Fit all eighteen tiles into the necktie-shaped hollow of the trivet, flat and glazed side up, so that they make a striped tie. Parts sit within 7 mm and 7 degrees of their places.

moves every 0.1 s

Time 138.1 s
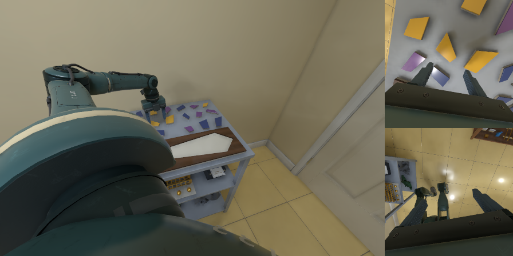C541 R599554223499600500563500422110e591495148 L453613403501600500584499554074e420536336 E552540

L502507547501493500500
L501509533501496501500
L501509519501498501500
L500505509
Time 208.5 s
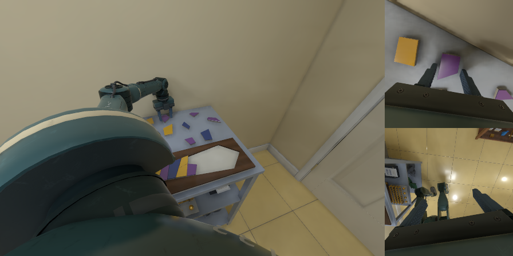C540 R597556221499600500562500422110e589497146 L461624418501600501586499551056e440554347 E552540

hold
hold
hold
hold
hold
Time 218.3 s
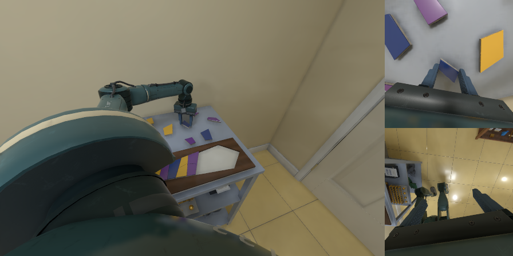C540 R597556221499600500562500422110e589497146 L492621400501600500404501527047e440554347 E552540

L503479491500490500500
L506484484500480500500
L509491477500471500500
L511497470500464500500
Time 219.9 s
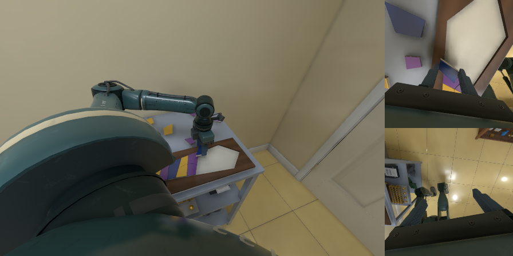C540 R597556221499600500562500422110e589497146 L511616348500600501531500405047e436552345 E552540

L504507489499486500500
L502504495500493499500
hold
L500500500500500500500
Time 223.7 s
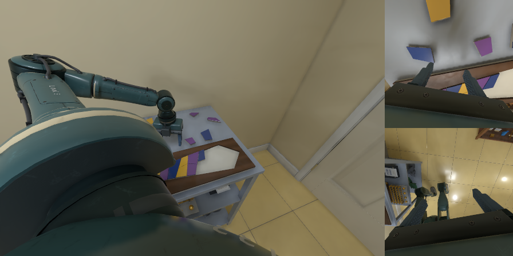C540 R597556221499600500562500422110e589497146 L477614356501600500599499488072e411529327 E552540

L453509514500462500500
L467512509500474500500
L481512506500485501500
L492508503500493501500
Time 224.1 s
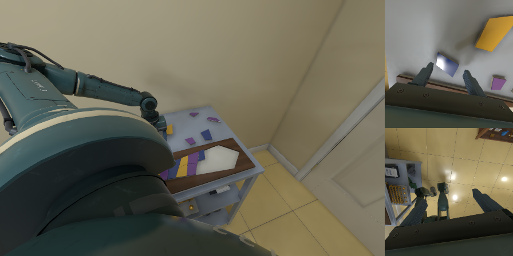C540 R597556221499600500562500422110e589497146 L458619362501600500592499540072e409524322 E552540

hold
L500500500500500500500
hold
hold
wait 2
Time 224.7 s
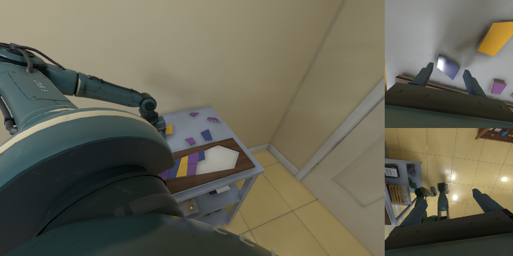C540 R597556221499600500562500422110e589497146 L458620362501600500591499541072e409524322 E552540

L500504500
L500509500
L500510500
L499508500
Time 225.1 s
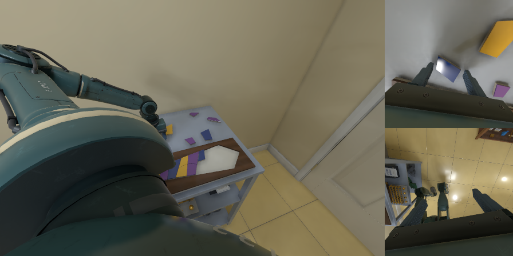C540 R597556221499600500562500422110e589497146 L458623362501600500591499541072e409525323 E552540

L500505500
L500502500
hold
L500500500
L501500500500500500476
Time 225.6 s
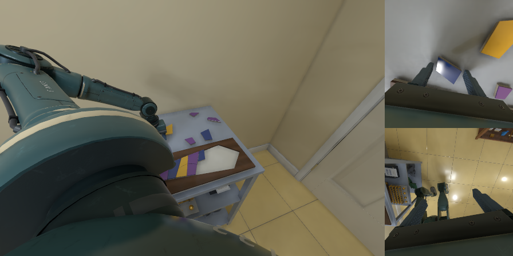C540 R597556221499600500562500422110e589497146 L457624362501600500591499541072e410525324 E552540

hold
hold
hold
hold
hold
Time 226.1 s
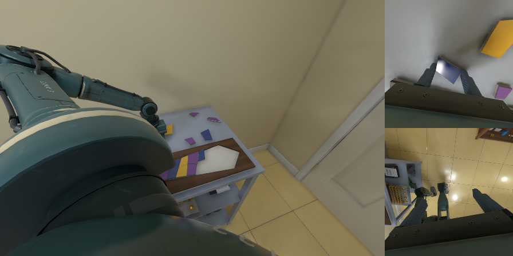C540 R597556221499600500562500422110e589497146 L458624362501600500591499541058e410525324 E552540

L500494500
L500487499500501500500
L505481497500505500500
L512479493500510500500
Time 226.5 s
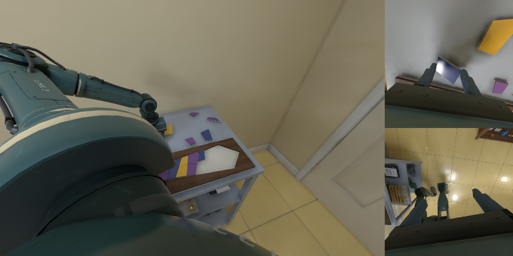C540 R597556221499600500562500422110e589497146 L458620361501600500592499540058e409523322 E552540

L523484487500519500500e499504500
L534491481500528500500
L543496477500535500500
L547499474500539500500
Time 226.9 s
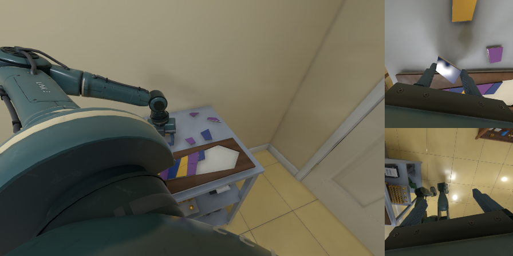C540 R597556221499600500562500422110e589497146 L473614353501600501600499499058e410527325 E552540

L549501472500541500500
L550501472499541500500
L550500473499541500500
L549500473500541500500
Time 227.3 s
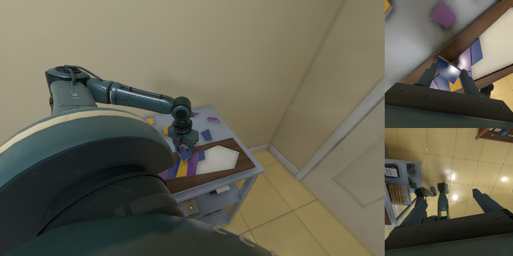C540 R597556221499600500562500422110e589497146 L495614341500600500579500439058e422540338 E552540

L545502475500537499500
L538505479500531499500
L527507485500522500500e529520512
L516507491500513500500
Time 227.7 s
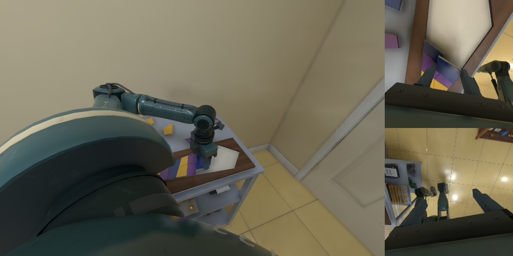C540 R597556221499600500562500422110e589497146 L511616331500600500542500409058e437554346 E552540

L507504497
L501501499500501500500
hold
hold
L500500500
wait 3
L500502500
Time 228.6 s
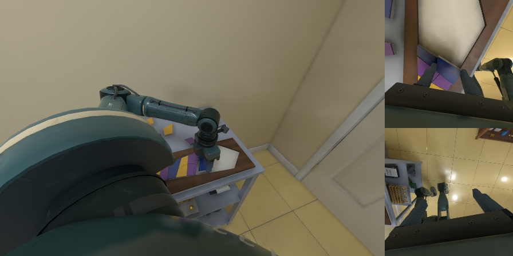C540 R597556221499600500562500422110e589497146 L513617331501600500538500407058e439555346 E552540

L500504500
L500505500
L500504500
L500504500
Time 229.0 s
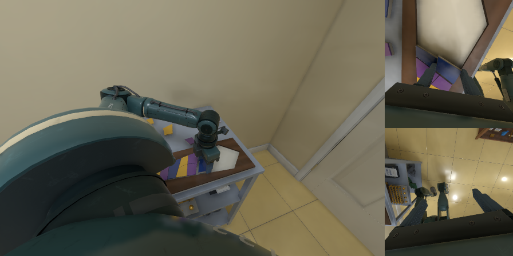C540 R597556221499600500562500422110e589497146 L513619331501600500538500407058e439556346 E552540

L499503499
L497502498
L495501498
L494500499
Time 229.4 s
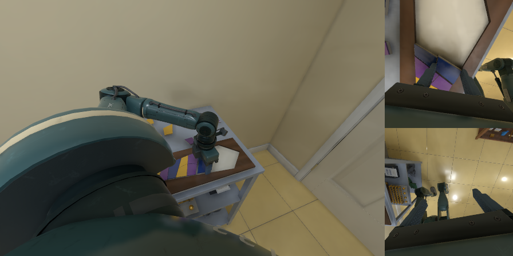C540 R597556221499600500562500422110e589497146 L512620330501600500538500407058e438556346 E552540

L495500499
hold
hold
hold
L501500501
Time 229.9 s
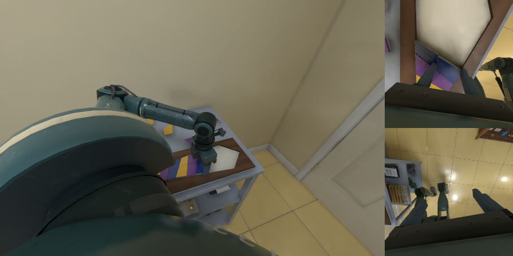C540 R597556221499600500562500422110e589497146 L511620330501600500538500407058e437555346 E552540

hold
hold
L501500500500500500510
L501500500500500500508
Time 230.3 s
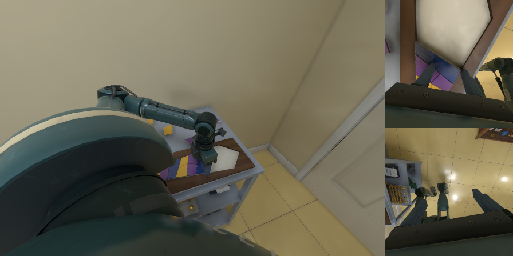C540 R597556221499600500562500422110e589497146 L511620330501600500538500407067e438555346 E552540

hold
hold
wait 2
L500495500
L499490500500499500500
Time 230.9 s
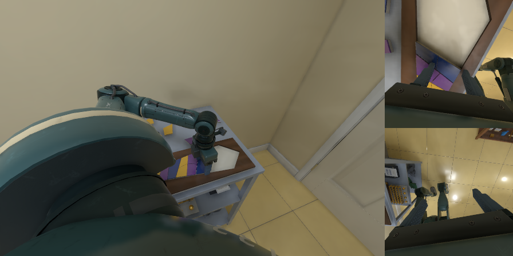C540 R597556221499600500562500422110e589497146 L511619330501600500538500408066e438555346 E552540

L496488504500495500500
L491488510500488500504
L483490519500478500500
L476495528500468500500
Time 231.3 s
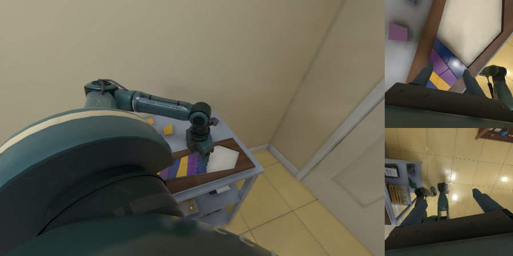C540 R597556221499600500562500422110e589497146 L505614336501600500560500420070e432550344 E552540

L470498535500459500500
L466500538500454500500
L464500540500453500500
L464500540500453500500
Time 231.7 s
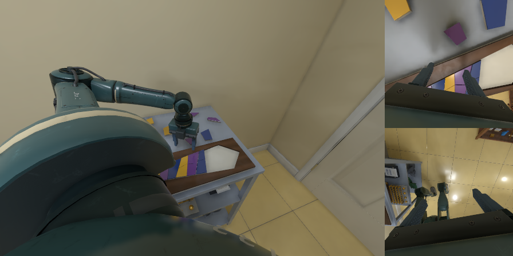C540 R597556221499600500562500422110e589497146 L492614351501600500595499469070e421540337 E552540

L464500540500452500500
L464500540500452500500
L465500541500453500500
L465500541500453500500
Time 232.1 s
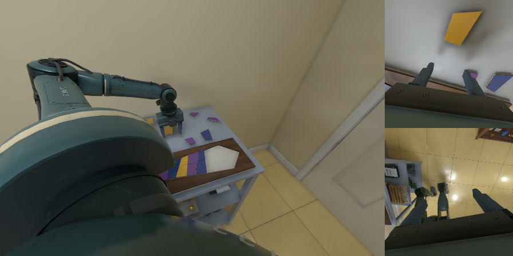C540 R597556221499600500562500422110e589497146 L475614372501600500586499550070e416533332 E552540

L464500540501453500500e497499497
L464500540501452501500e498505499
L465500540500452500500e502506503
L465500540500453500500
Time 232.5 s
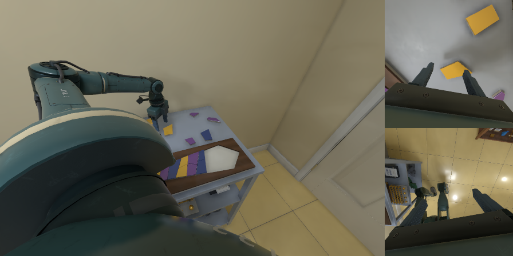C540 R597557221499600500562500422110e589497146 L459614390501600500530500595070e416535332 E552540

L464500541501453501500
L465501540501453501500
L469505536500457500500
L474510530500464500500
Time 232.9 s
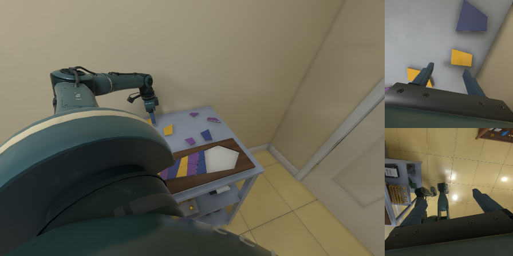C540 R597557221499600500562500422110e589497146 L444616407501600500463501593070e421540337 E552540

L481513521501474501500
L489512513501485501500
L495507507501494500500
hold
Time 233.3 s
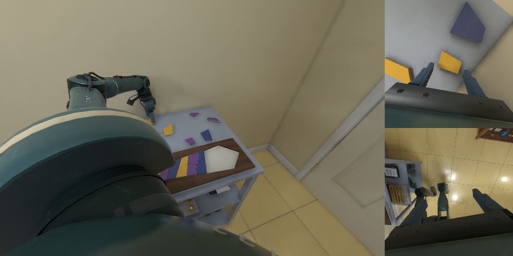C540 R597557221499600500562500422110e589497146 L439620412501600501444500583070e425545340 E552540

hold
hold
hold
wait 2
L500505499499499500500
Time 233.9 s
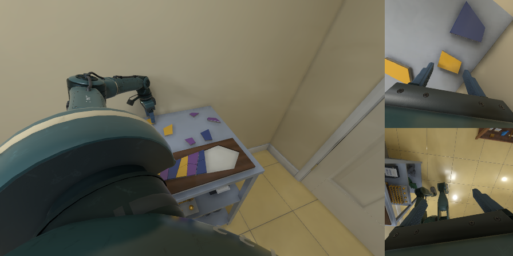C540 R597557221499600500562500422110e589497146 L439620412501600501445500583070e425545340 E552540

L500510499
L500511500
L500508500
L500505500
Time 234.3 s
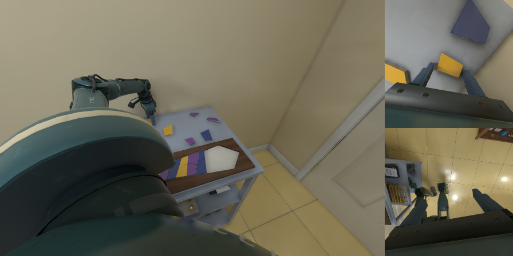C540 R597557221499600500562500422110e589497146 L439624412501600500444501583070e427546341 E552540

hold
hold
L500500500500500500476
hold
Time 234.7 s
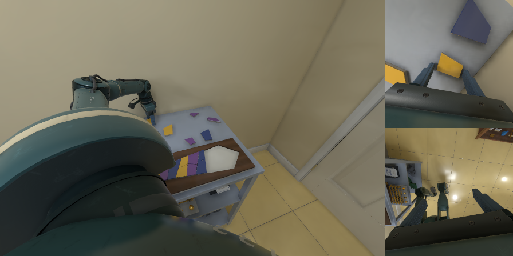C540 R597557221499600500562500422110e589497146 L439625412501600500444501583063e427547341 E552540

hold
hold
hold
hold
L500494500
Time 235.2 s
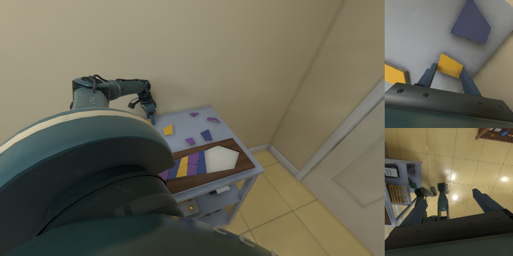C540 R597557221499600500562500422110e589497146 L439625412501600500444501583057e427547341 E552540

L501488499500501500500
L504481496500505500500
L508478492500511500500
L516483484500521500500
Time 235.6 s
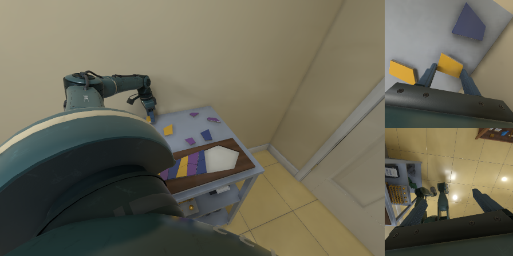C540 R597557221499600500562500422110e589497146 L441619410501600500449500586057e424543339 E552540

L524491476500531500500
L530497470500539500500
L533499466499543500500
L535500464499545500500
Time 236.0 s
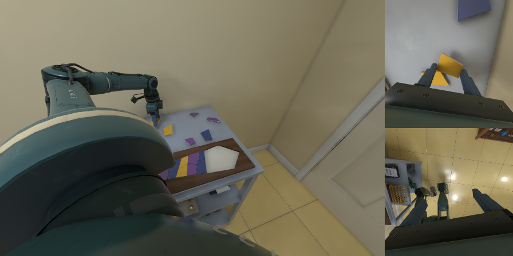C540 R597557221499600500562500422110e589497146 L454615397500600500506500600057e418537335 E552540

L536500464500545499500
L536500464499546499500
L535500465499546500500
L535500465500545500500
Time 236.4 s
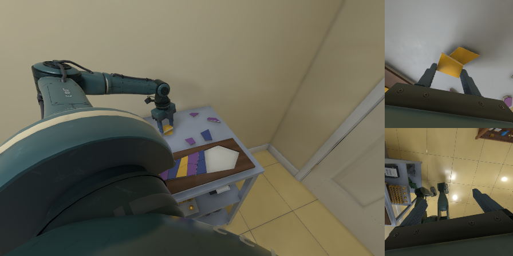C540 R597557221499600499562500422110e589497146 L470615381500600500570500571057e417535333 E552540

L536500464500545500500
L536500464499545500500
L535500465499545500500
L535500465499545500500
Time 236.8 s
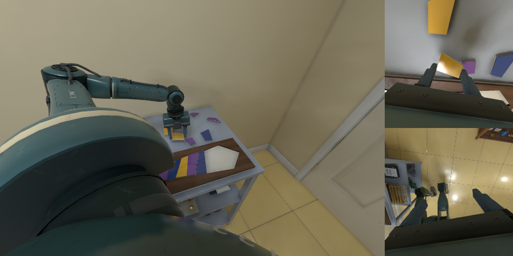C540 R597557221499600499562500422110e589497146 L485615365500600500600500509057e419538336 E552540

L535500465500546500500
L535500465500546500500
L536500465499545500500
L536500465499545500500
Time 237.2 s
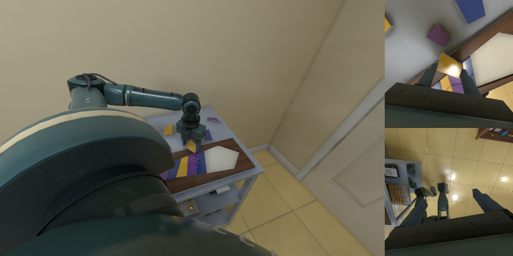C540 R597557221499600500562500422110e589497146 L501615349500600500582500442057e427547342 E552540

L534500465500545499500e529523513
L531502468500541499500e530519512
L527505473500535500500e530519510
L519507481500524500500e523515506
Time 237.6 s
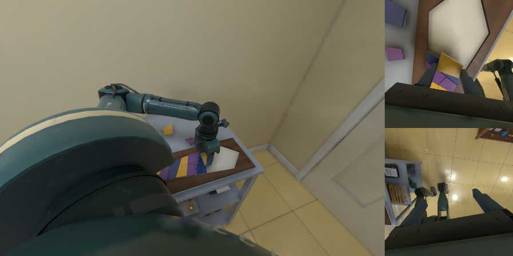C540 R597557221499600500562500422110e589497146 L515616335500600500532500405057e441556347 E552540

L511507488499514500500e515509503
L505503495499507500500
L501501499
L500500500
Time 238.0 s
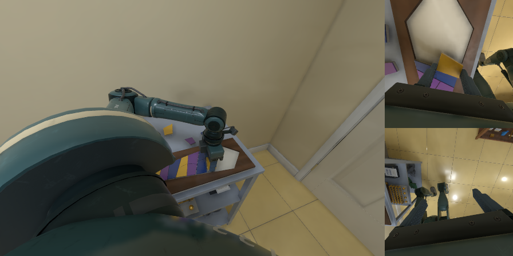C540 R597556221499600500562500422110e589497146 L518618332500600499518499402057e444558348 E552540

hold
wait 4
L500501500
L500503500
L500505500
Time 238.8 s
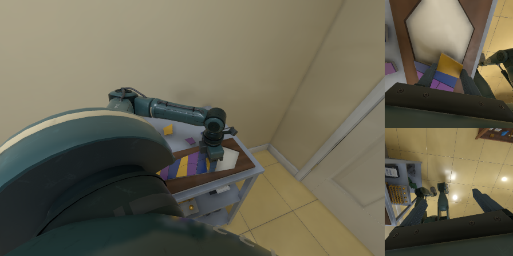C540 R597556221499600500562500422110e589497146 L518618332500600499519499402057e444558348 E552540

L500505500
L500504500
L499503500
L498502498
